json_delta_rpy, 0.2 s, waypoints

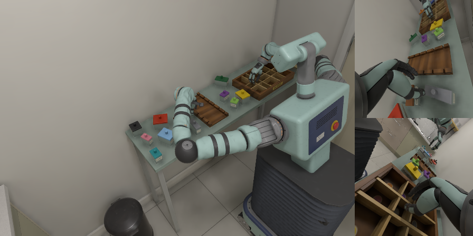R 518 -215 60, 0 6 -100, 9 99 6, 18, tips 13 23 104, 20 53 105, 5 53 105. L 495 280 134, 0 0 -100, -68 74 0, 35, tips 12 -15 105, 20 -63 105, 5 -63 106. Base. Camera -300 809 978, 65 -35 -68, -57 -81 -13

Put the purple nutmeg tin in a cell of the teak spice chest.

{"right": {"position": {"x": -7.8, "y": -20.8, "z": 30.5}, "rotation": {"roll": 0.0, "pitch": 0.1, "yaw": -6.0}, "grip": 0.34, "thumb": {"thumb_x": 0.0, "thumb_y": -3.0, "thumb_z": 1.0}, "index": {"index_x": 0.0, "index_y": 7.0, "index_z": 0.0}, "middle": {"middle_x": 0.0, "middle_y": 4.5, "middle_z": 0.6}}, "left": {"position": {"x": 11.7, "y": -49.7, "z": -5.7}, "rotation": {"roll": -0.3, "pitch": 0.1, "yaw": 0.9}, "grip": 0.43, "thumb": {"thumb_x": 0.1, "thumb_y": 0.3, "thumb_z": 0.0}, "index": {"index_x": 0.0, "index_y": -0.1, "index_z": 0.0}, "middle": {"middle_x": 0.0, "middle_y": -0.1, "middle_z": 0.0}}}
